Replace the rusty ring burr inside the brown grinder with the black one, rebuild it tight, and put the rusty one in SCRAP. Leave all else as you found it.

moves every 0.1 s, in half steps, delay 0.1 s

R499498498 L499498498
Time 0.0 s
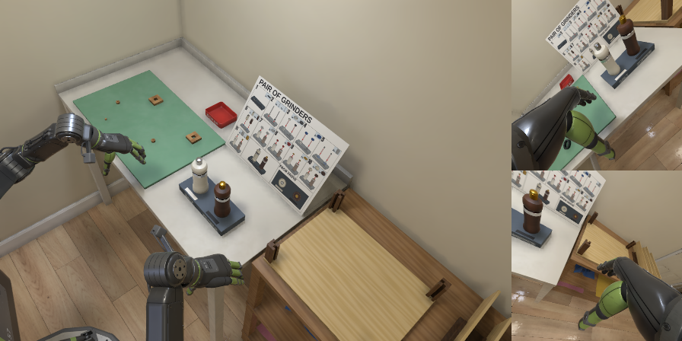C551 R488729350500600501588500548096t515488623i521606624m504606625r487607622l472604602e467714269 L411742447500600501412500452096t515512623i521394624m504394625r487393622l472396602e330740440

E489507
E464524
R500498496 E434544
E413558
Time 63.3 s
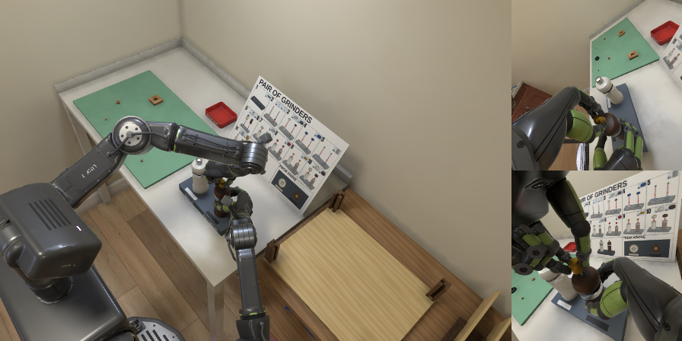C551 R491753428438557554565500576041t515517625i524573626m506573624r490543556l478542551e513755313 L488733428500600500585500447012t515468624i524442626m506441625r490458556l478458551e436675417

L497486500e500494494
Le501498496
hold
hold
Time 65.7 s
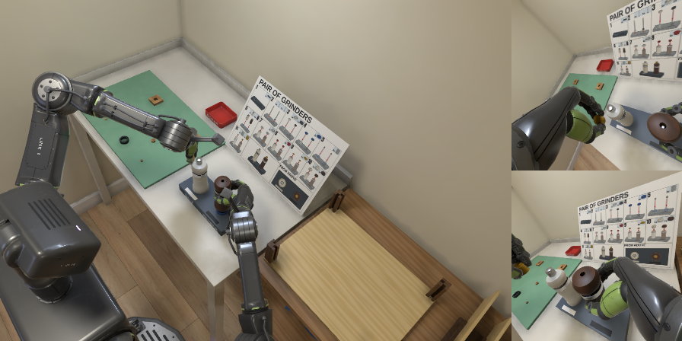C551 R491742428439557554565499576041t514517624i524573626m506574625r490543556l478542551e515750316 L463721442500600500494500400012t515468624i524442626m506441625r490457556l478458551e388660434

R500442497 L469498514500538500500
R500424497 L469498514500538500500
R500410497e511454528 L469498514500538500500
R500398497e511444534 L469498514500538500500
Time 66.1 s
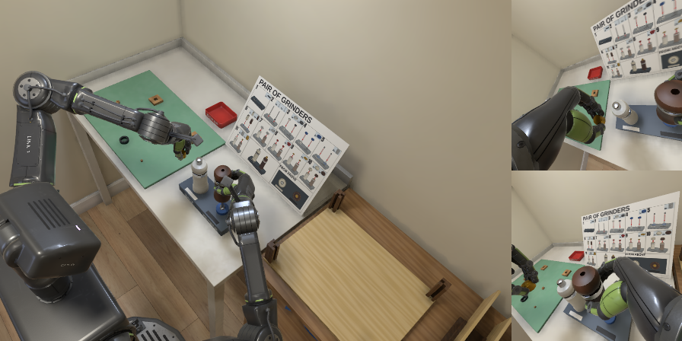C551 R491727428439557554565499576041t515517624i524573626m506574625r490543556l478542551e518742320 L457721445500600500466500406012t514468624i524443625m506441625r490457556l478458551e373667439

R501398496e509442533 L467500515500536500500
R513410479 L460508519500536500500
R525426459 L453522523500536500500
R539458434 L443544527500530500500e422586514
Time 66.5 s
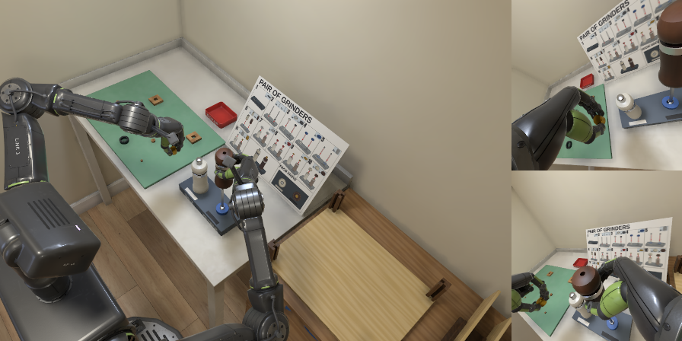C551 R494709425438557554565499576041t515517624i524573626m506574625r490543556l478542551e521732322 L448723450500600500442500418012t514468624i524443625m506441625r490457556l478458551e358677442

R551488418 L434564530500520500500
R557506412 L433576531500510500500
R555508411 L436580531
R554508415 L436582531
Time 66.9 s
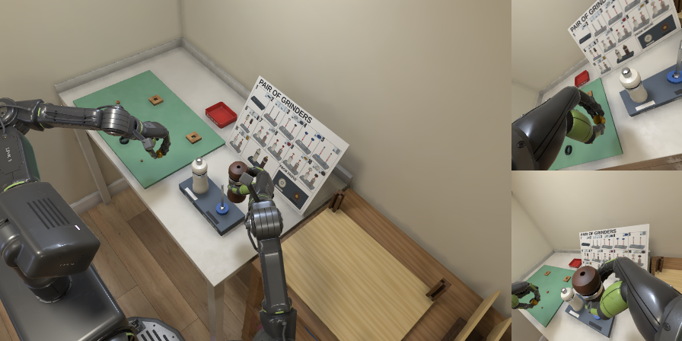C551 R505708407439557554566499575041t515517624i524573626m506574625r490543556l478542551e526734306 L435739457500600500435500424012t514468624i524443625m506441625r490457556l478458551e341697441

R550506422 L437582530
R538506438 L447582526
R526502458e499510467 L457580522
R515500478e499506487 L473576512
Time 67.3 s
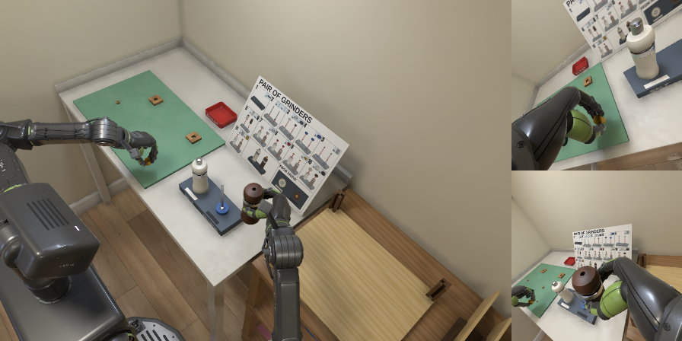C551 R513709394439557554566498576041t515517624i524573626m506574625r490543556l478542551e527736293 L423757464500600500435500424012t514468624i524443625m506441625r490457556l478458551e331711435

L487570504
L496560499t502484495m500505498
L499546499
R499498496 L500522497
